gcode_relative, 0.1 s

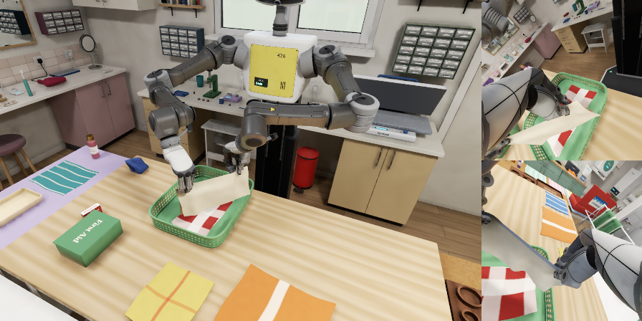R 748 -71 1073, 0 0 -100, 53 85 0, 0, tips 16 34 133, 23 48 133, 6 50 135, -11 51 132. L 579 33 1074, 0 0 -100, 53 85 0, 0, tips 17 -40 136, 25 -51 135, 3 -52 135, -11 -50 132. Base. Camera 1340 361 1658, -77 -32 -55, -40 92 2

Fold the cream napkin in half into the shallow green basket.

T1 G91 G1 X0.5 Y0.7 Z-0.3
T2 G91 G1 X0.5 Y0.7 Z-0.3 A0.0 B0.0 C0.0 S0.1
